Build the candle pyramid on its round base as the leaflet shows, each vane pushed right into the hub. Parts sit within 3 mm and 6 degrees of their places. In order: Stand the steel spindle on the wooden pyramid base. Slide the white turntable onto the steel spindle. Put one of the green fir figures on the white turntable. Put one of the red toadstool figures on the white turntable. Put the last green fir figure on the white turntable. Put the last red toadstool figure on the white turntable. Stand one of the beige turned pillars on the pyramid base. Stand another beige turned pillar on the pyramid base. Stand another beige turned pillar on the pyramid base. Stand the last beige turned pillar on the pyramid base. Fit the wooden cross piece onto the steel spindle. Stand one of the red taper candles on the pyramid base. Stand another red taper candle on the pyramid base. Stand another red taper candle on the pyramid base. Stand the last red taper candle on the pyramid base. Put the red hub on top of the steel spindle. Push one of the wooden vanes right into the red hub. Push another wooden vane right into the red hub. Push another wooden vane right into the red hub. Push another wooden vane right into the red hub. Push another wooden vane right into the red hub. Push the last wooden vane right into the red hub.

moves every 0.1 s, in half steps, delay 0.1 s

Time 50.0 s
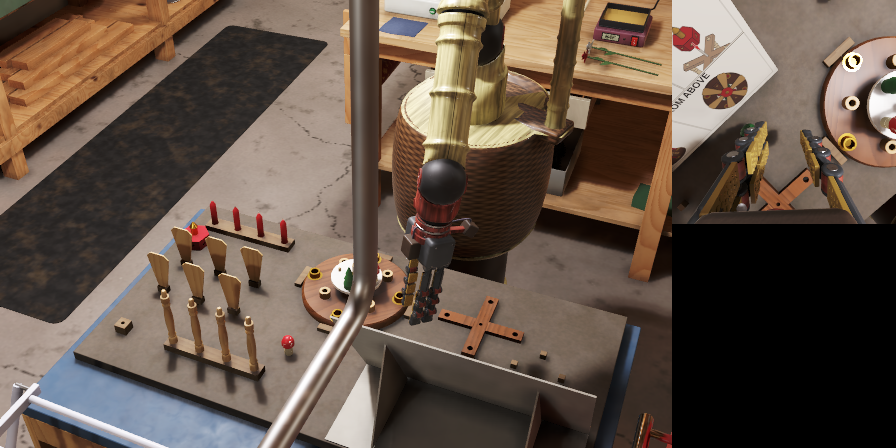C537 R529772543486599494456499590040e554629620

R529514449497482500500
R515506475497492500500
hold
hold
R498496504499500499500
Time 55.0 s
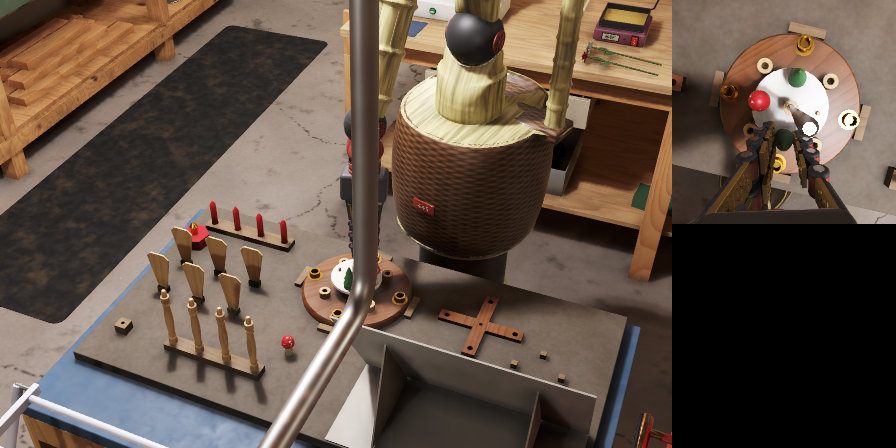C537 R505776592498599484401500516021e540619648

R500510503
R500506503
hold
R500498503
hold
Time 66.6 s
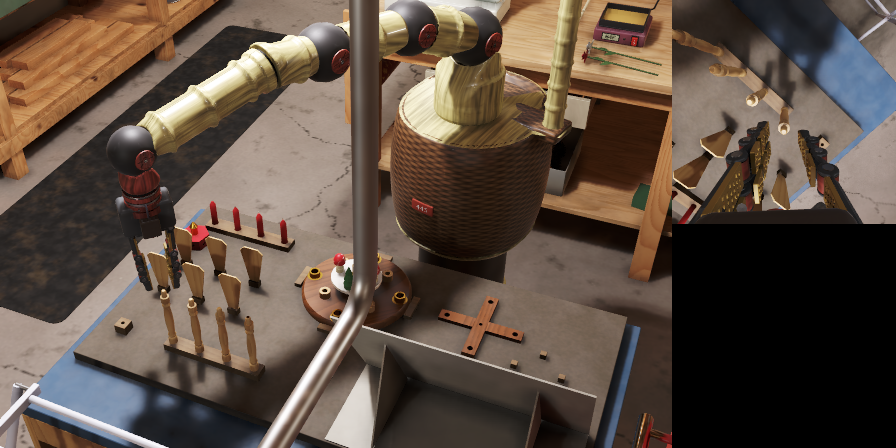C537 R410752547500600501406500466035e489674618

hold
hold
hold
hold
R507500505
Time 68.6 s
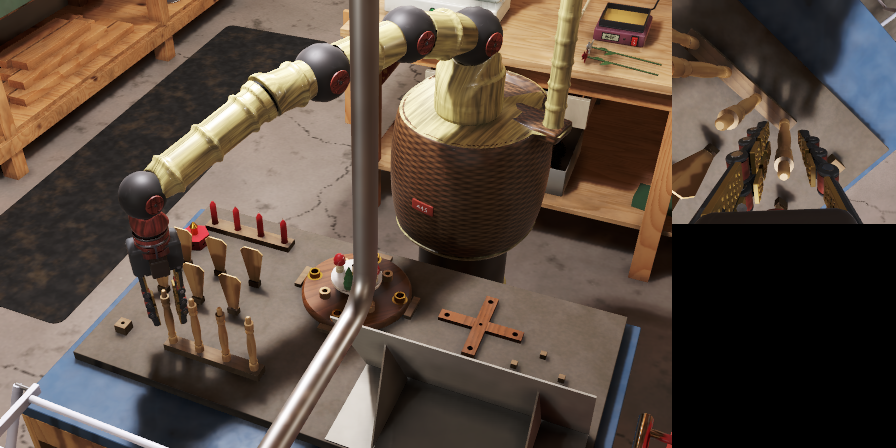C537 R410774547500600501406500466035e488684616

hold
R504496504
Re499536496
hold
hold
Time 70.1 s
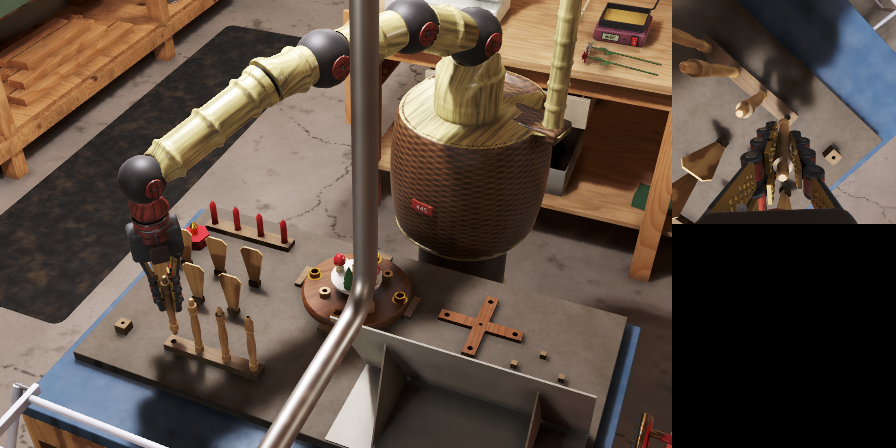C537 R412764549500600500405500469014e489677618

R579434550500514500500
R587450553501514499500
R591452555501516499500
R595454556503516497500
R599458561503516497500
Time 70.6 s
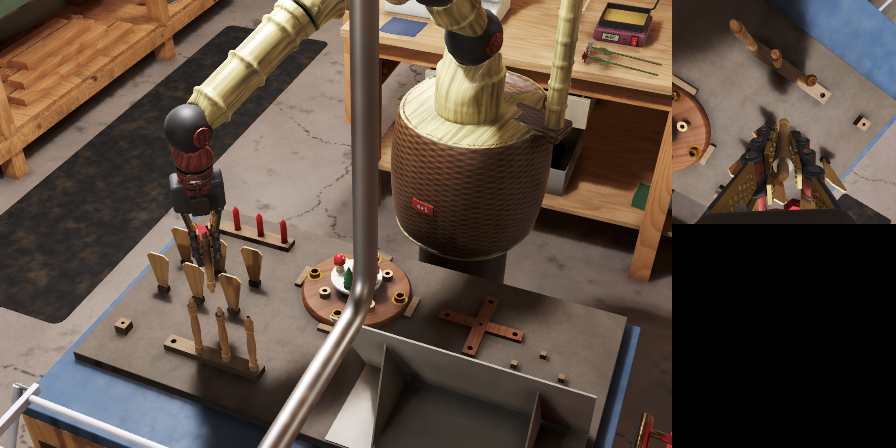C537 R433749561499600500402499481014e504645628

R601468562503516497500
R602478564501516499500
R603492565501516499500
R603504565503516497500
R601518565502516496500
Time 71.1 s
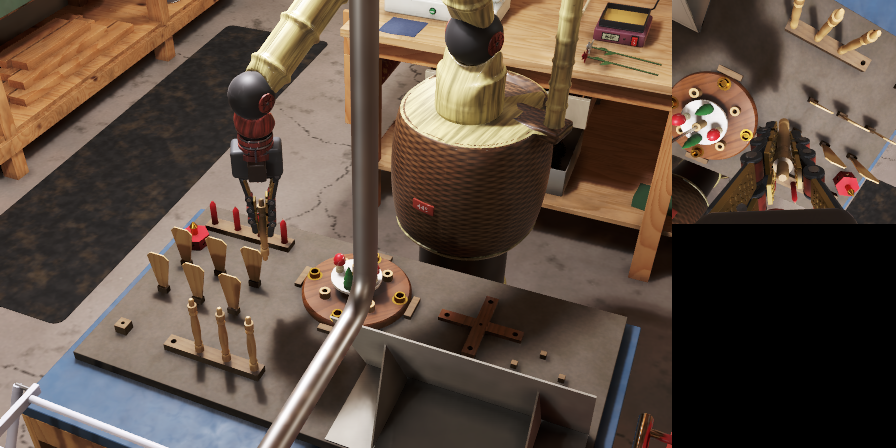C537 R459744577498600500400498495014e522624641

R598528562500516497500
R597538561501516499500
R595540559501516499500
R594546558501516499500
R588550557501516499500
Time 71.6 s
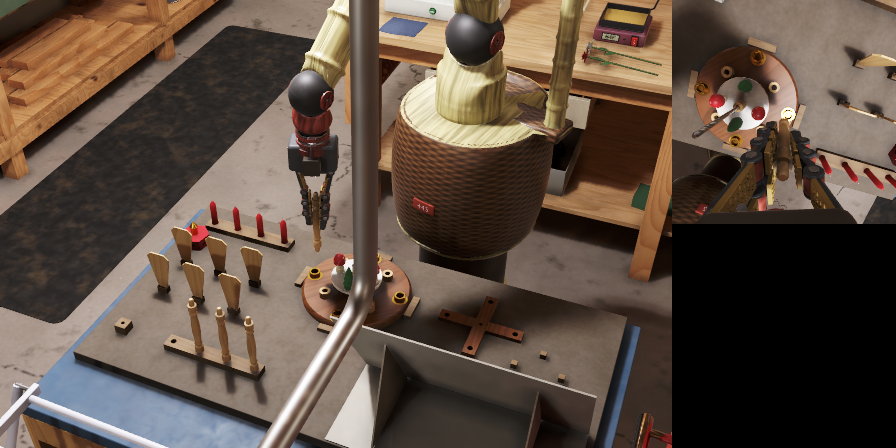C537 R484753592499600500400499510014e536616651

R566552545501512499500
R536546524
R511530509500502497500
hold
hold
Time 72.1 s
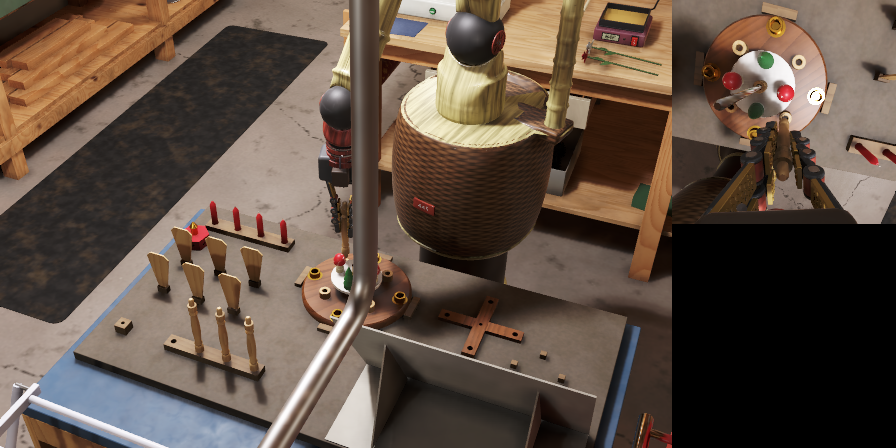C537 R495764599500600501401500517014e540617652

R501494504499500501500
R501496504
hold
hold
hold
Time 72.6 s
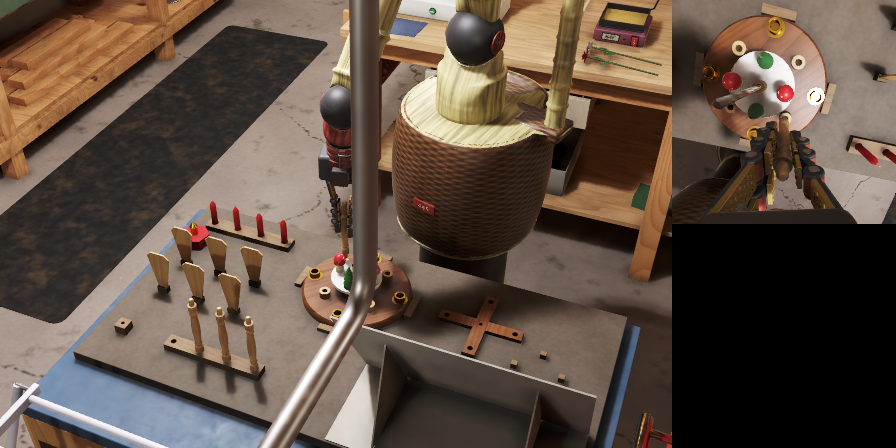C537 R495764599500600501401499517014e540617652

hold
R497494503
R496494504
hold
hold
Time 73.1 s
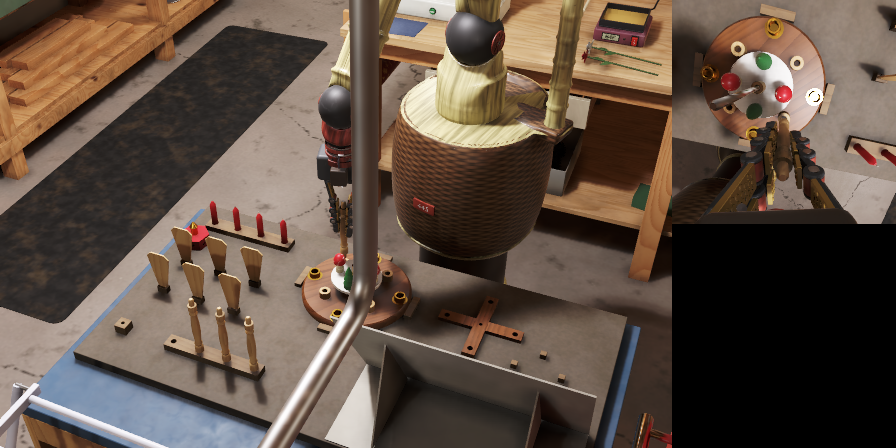C537 R495764599500600501401500517014e540617653

hold
R500502503
R500508503
R500516503499500499500
R500518503
R501520504
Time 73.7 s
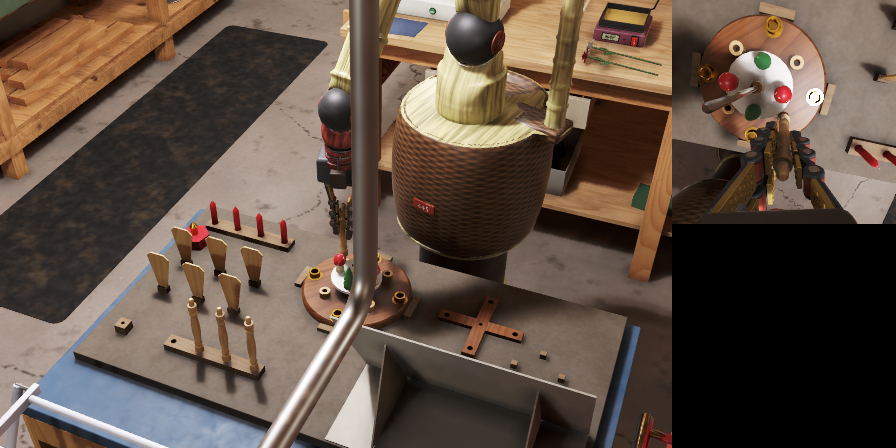C537 R495766599500600501401500517014e539618652

R501520504
R500512503
R500502503
hold
hold
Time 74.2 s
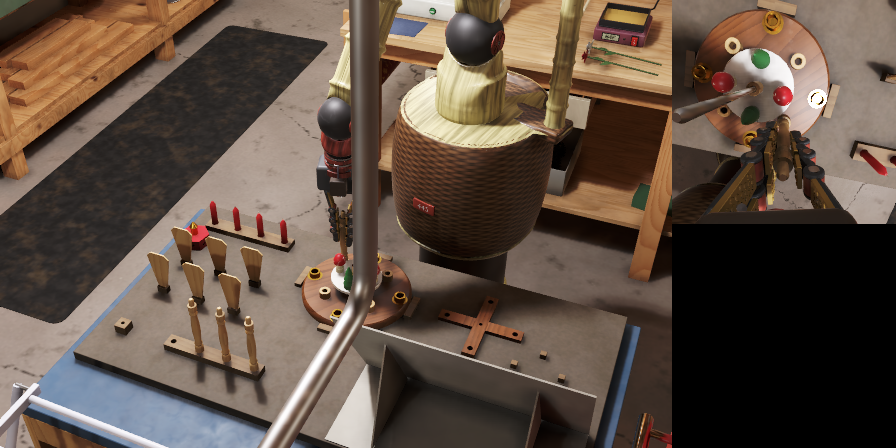C537 R495770599500600500401500517014e537620650

R500496503500500500513
hold
hold
hold
hold
hold
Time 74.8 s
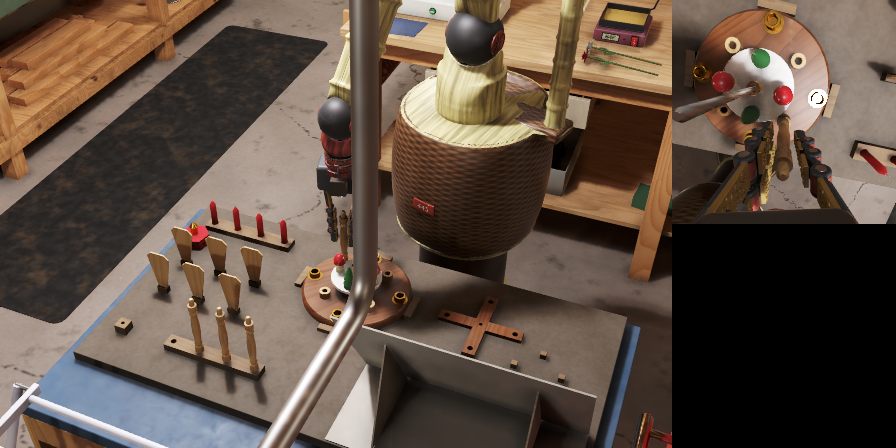C537 R495770599500600501401500517027e537620650

R499492501
R499462501
R500426503
R501406504
R499406501500500500507
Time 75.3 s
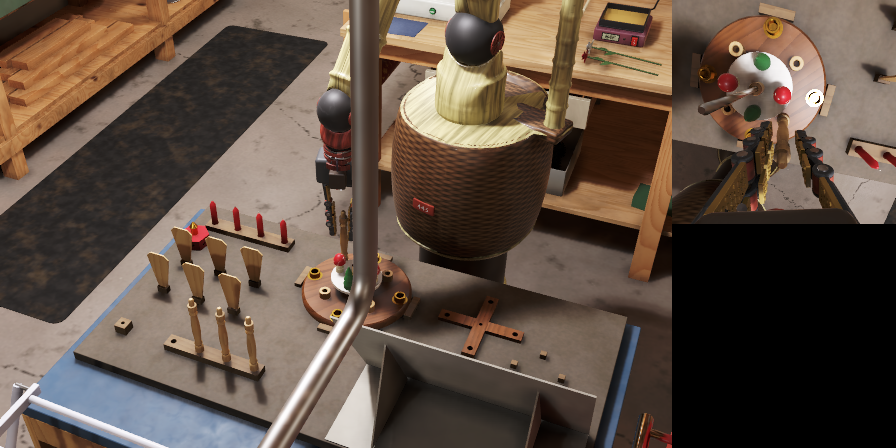C537 R494763599500600500401500517027e540616653

R481412485
R458424466
R433452448
R418478437
R412492431
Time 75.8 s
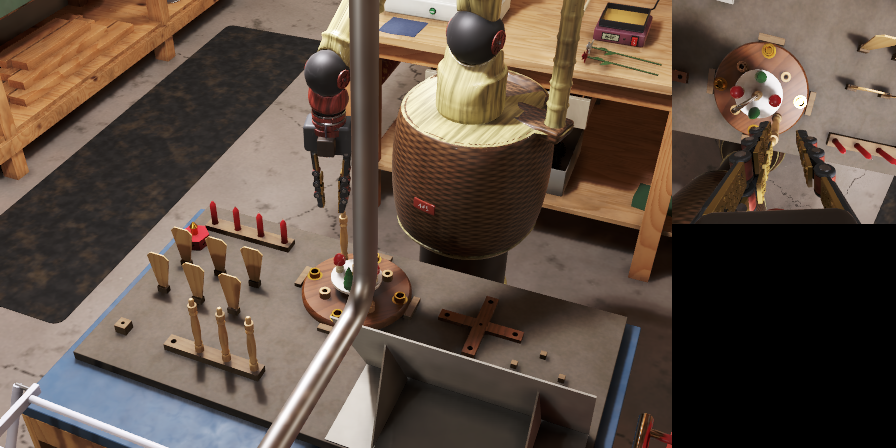C537 R487744593500600500401500517033e542611656

R411494430
R414492433
R415492434
R414494433
R414500433
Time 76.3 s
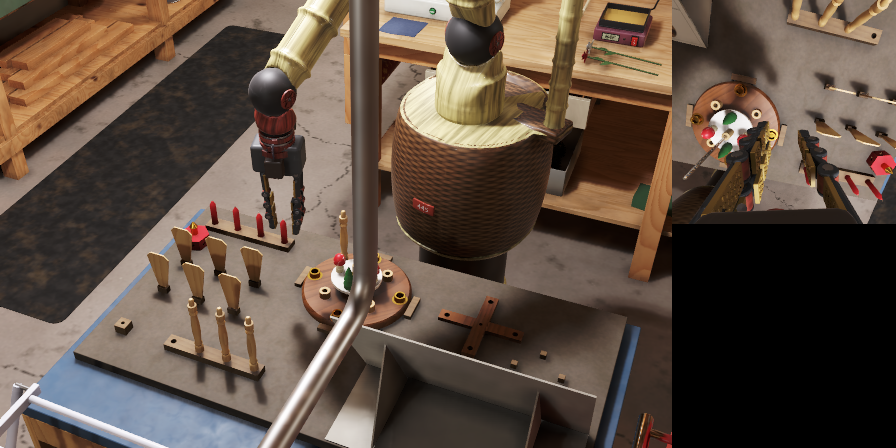C537 R465742575501600501401501517034e526621642

R412504431
R414510433
R414516433
R416520436
R418526437
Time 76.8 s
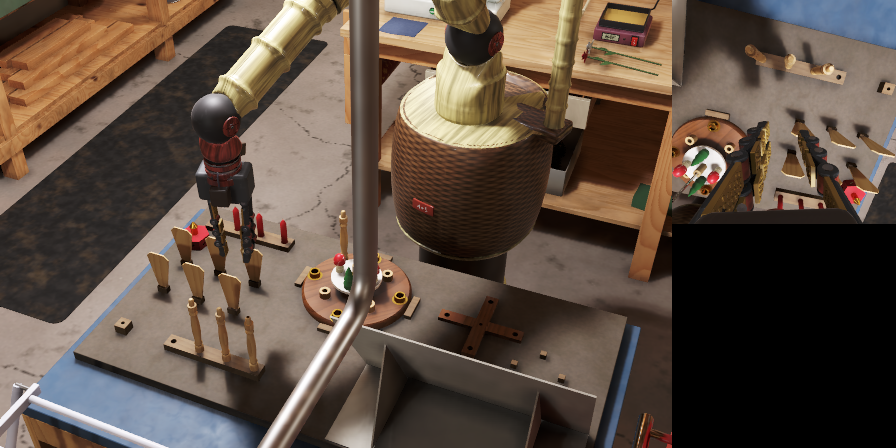C537 R443744556501600501401501517034e510639628

R423530440497500503500
R438530451
R456522464
R478510482
hold
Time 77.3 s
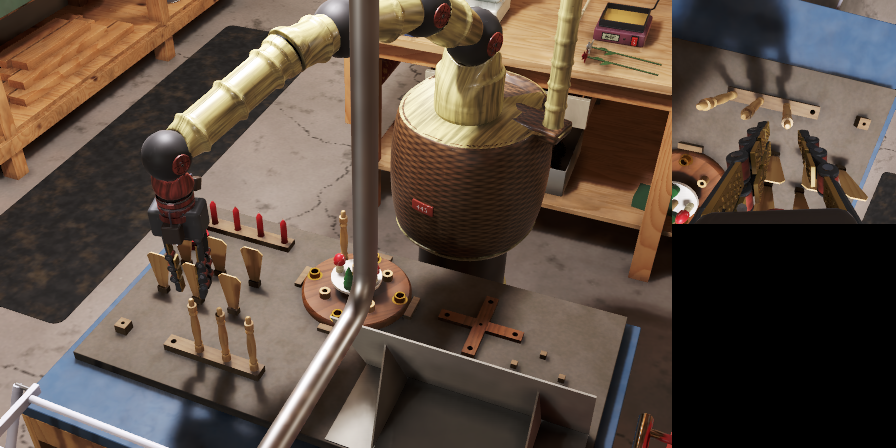C537 R425752542501600501401501517034e497663616

hold
R503496506
hold
hold
hold
